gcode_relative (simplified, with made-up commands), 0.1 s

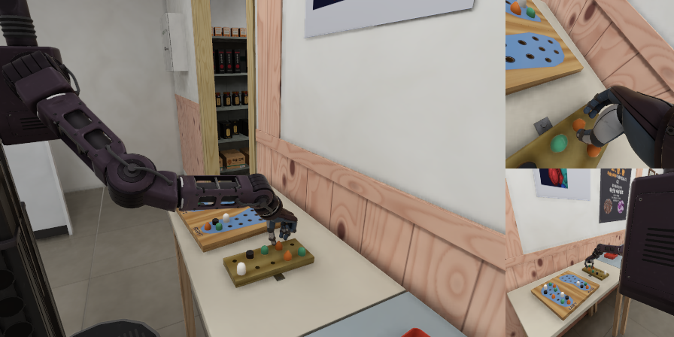R 523 -426 52, 0 0 -100, 98 21 0, 27, tips 12 19 104, 20 58 105, 5 59 105, -8 34 55, -18 34 49. Camera 100 -945 491, 52 79 -33, 83 -55 -2

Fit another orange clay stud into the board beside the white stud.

G91 G1 X0.0 Y0.0 Z-5.1 A0.0 B0.0 C0.0 S25.3
M100 (thumb) 0.0 2.2 -0.1
M100 (index) 0.0 -2.5 0.0
M100 (middle) 0.0 -1.9 0.0
M100 (little) 0.3 -0.8 1.2
